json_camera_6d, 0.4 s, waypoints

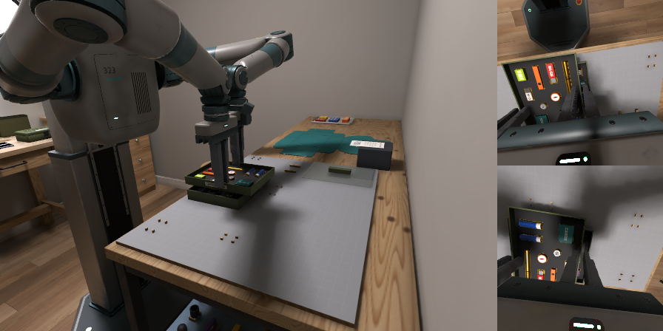R -73 40 744, 4 94 34, -45 32 -83, 16. L -34 -15 897, 4 94 34, 44 -32 84, 16. Base. Camera 1180, -4 -94 -34
{"right": {"position": [-0.073, 0.040, 0.744], "rotation": [0.892, 0.121, -0.436, -0.450, 0.320, -0.834], "gripper": 0.016}, "left": {"position": [-0.034, -0.015, 0.897], "rotation": [-0.895, -0.121, 0.430, 0.445, -0.323, 0.835], "gripper": 0.016}, "base": [0.000, 0.000, 0.000]}

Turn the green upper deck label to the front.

{"right": {"position": [-0.073, 0.040, 0.744], "rotation": [0.892, 0.121, -0.436, -0.451, 0.319, -0.834], "gripper": 0.000}, "left": {"position": [-0.034, -0.016, 0.897], "rotation": [-0.891, -0.124, 0.437, 0.453, -0.322, 0.832], "gripper": 0.000}, "base": [0.000, 0.000, 0.000]}
